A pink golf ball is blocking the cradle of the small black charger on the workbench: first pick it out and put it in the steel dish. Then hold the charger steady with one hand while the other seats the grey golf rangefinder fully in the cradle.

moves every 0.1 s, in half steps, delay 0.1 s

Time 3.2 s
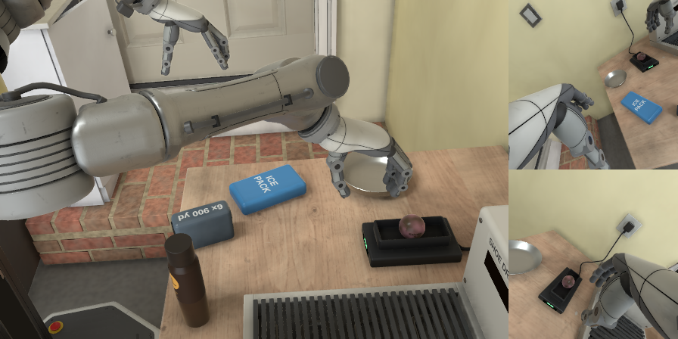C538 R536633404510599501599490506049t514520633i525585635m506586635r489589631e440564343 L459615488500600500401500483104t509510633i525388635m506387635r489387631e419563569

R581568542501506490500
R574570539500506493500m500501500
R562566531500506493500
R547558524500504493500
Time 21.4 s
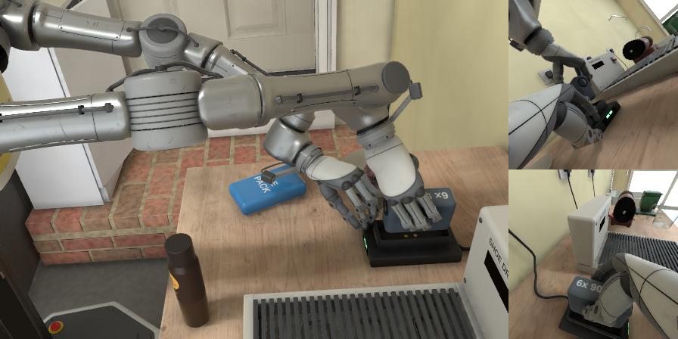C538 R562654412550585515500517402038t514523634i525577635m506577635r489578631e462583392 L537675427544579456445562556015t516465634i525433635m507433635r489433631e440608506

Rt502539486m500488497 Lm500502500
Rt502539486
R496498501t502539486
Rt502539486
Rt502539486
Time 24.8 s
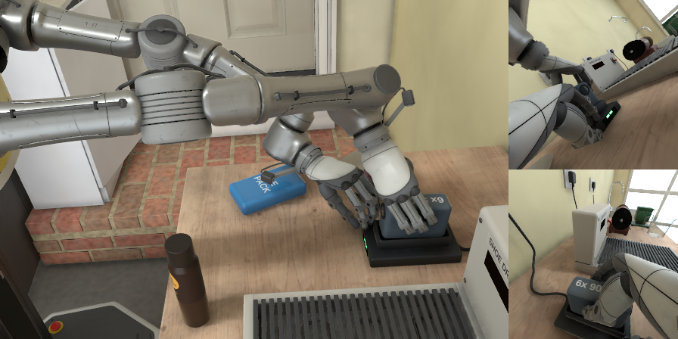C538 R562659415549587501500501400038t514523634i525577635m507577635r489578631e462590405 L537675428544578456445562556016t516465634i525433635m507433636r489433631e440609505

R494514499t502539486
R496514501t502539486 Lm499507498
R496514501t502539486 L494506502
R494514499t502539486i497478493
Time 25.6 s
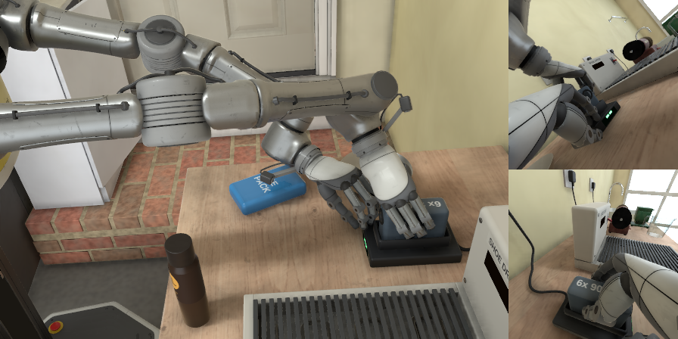C538 R562662415549587500499501400038t514523634i524577635m507577635r489578631e462593407 L537675428544578456445562556016t516465634i525433635m506432636r489433631e440609505

Rt501539486
Rt501537487i498479494 Lm500508497
R497510499t500519496i499490498m500494499r500497500 L492498506t499504499i500497500m500504497r500497500
R494500499t500499500i500499500m500499500r500501500 L486488512t499507500i500493500m500499498r500493500
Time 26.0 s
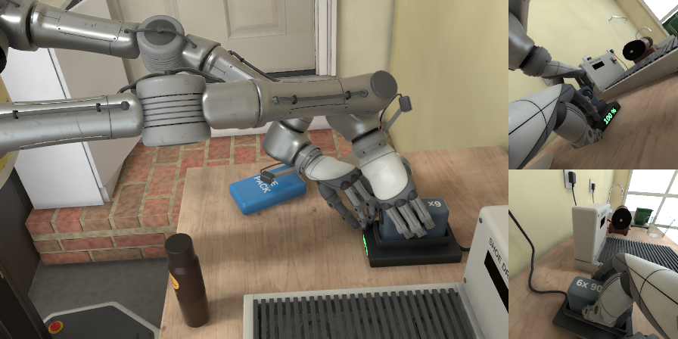C538 R562662415549587500499500400038t514523634i524577635m507577635r489578631e462593407 L537675428544578456445562556015t516465634i525433635m507433635r489433631e440609505

R494496499500500500500i500501500m500501500 L478470522t498510500i500490500m500493499r500490500
Ri500501500 L470450530t498511500i500489500m500485502r500489500
Rt500501500i500501500m500502500r500501500 L460440537t498511500i500489500m500484502r500489500
Rt500500499i500502500m500502500r500502500 L455440540t498511500i500489501m500485502r500489500
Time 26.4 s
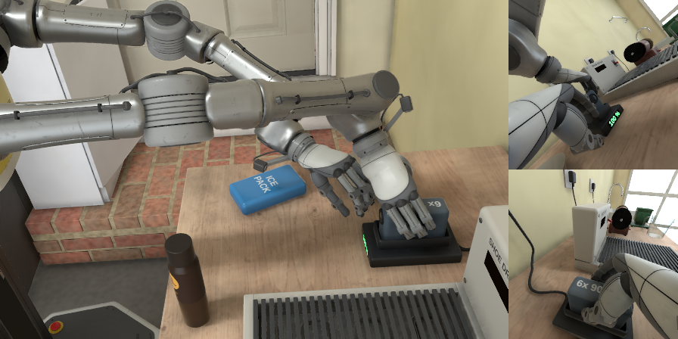C538 R562662415549587500499500400042t514520634i524578635m507578635r489579631e462592406 L533669432544579457444561556037t514476634i525422635m507425634r489421631e441605517

R493488500t499496500i500506500m500505500r500505500 L459450535t498511500i500489500m500487501r500489500
R494472499t499493500i500509500m500508500r500508500 L466462528t498510500i500490500m500489500r500490500
R496448501t499491500i500511500m500510500r500510500 L477476516
R492430503t499491500i500511500m500511500r500511500 L487488506
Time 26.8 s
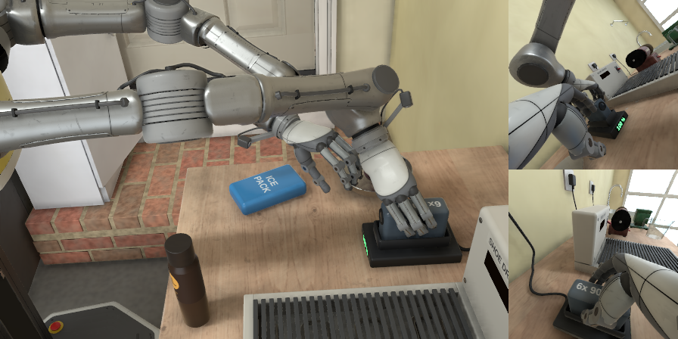C538 R562658415549587500499500400054t513515634i525586635m507585636r489585631e462590405 L526659439544579457444562556065t512489634i525408635m507408635r489408631e439603535

R482422512t499492500i500509500m500509500r500510500 L493496500
R469426526t499495500i500505500r500506500
R464440532
R466458532
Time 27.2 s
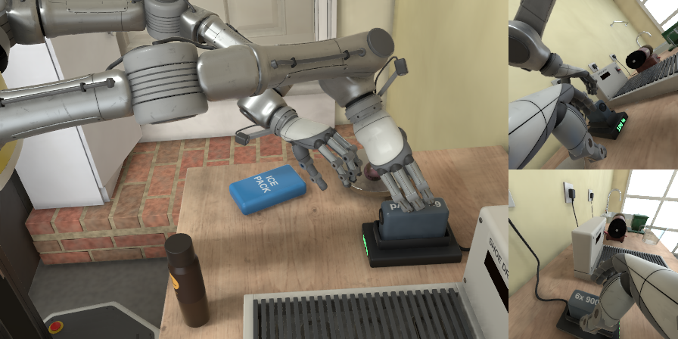C538 R558643418550587500500500400073t511507634i525596636m507595636r489596631e461578401 L526659439544579457444562556068t512491634i525407635m507406635r489406631e438603537

R477476523
hold
hold
R497498499
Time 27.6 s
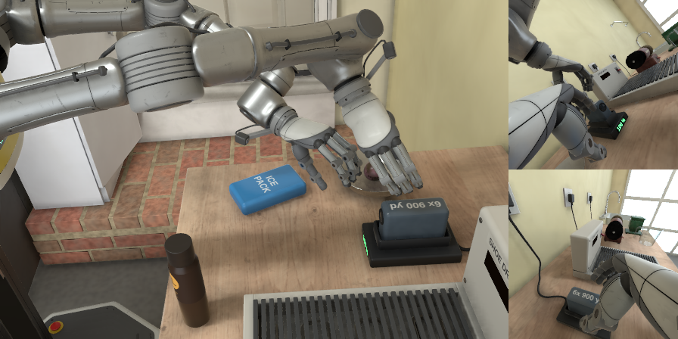C538 R554639422549587500499500400073t511506634i525596636m507596636r489596631e461573401 L526659439543579456444562556068t512491634i525407635m507406635r489406631e438603537

hold
hold
hold
L493500500
hold
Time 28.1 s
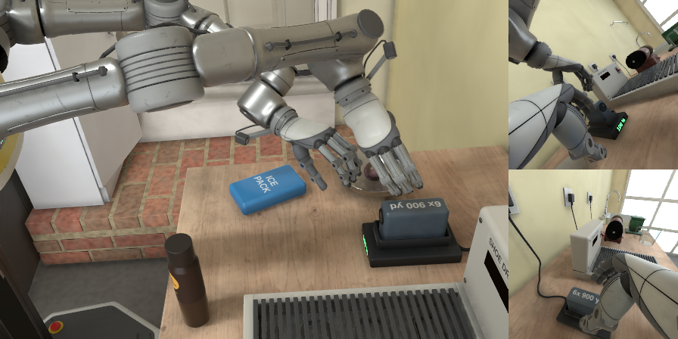C538 R554639422549587500499500400073t511506634i525596636m507596636r489596631e461573401 L526659439543579456444562556068t512491634i525407635m507406635r489406631e438603537

hold
hold
hold
hold
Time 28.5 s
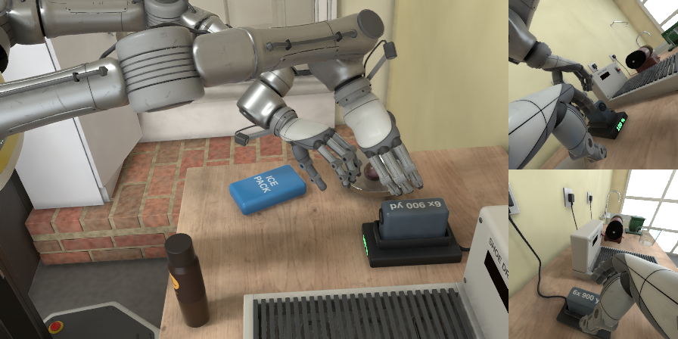C538 R555639422549587500499500400073t511506634i525596636m507596636r489596631e461573401 L525659439543579456444562556068t512491634i525407635m507406635r489406631e438603537

hold
hold
hold
hold
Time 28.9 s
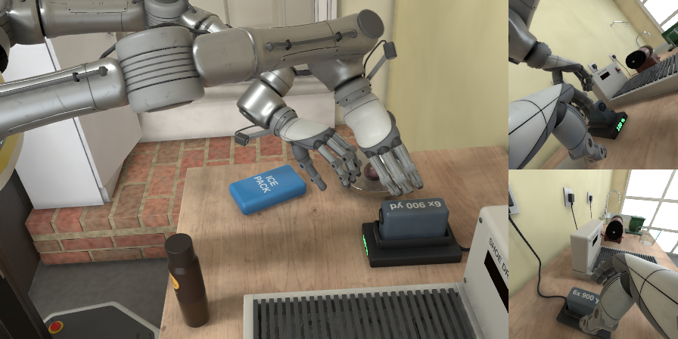C538 R555639422549587500499500400073t511506634i525596636m507596636r489596631e461573401 L525659439543579456444562556068t512491634i525407635m507406635r489406631e438603537

done
